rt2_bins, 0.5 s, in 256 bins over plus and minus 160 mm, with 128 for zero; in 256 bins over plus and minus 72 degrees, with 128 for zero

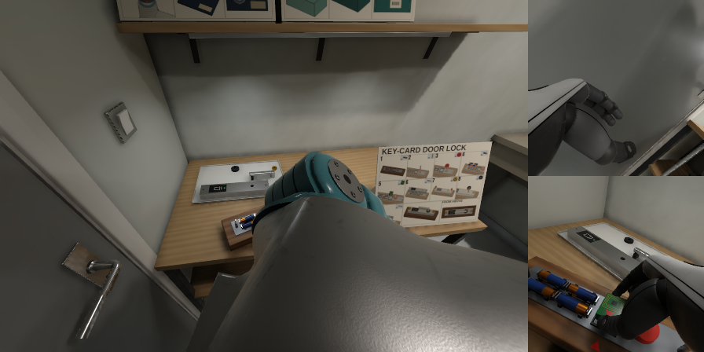R 134 -497 896, 36 29 -89, 65 -76 1, 20, tips 15 23 124, 14 72 125, 6 44 63. L 117 267 790, 34 -92 -18, -94 -35 -1, 38, tips 15 -20 124, 21 -74 125, 4 -74 125. Base. Head -76 40. Camera 81 -82 1395, 19 -74 -65, -97 -25 0

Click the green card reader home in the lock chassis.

0 128 128 120 128 126 129 243 128 128 128 128 128 128 128 128 128 128 128 128 128 128 128 152 128 128 128 128 128 128 128 128 128 128 128 128 128 128
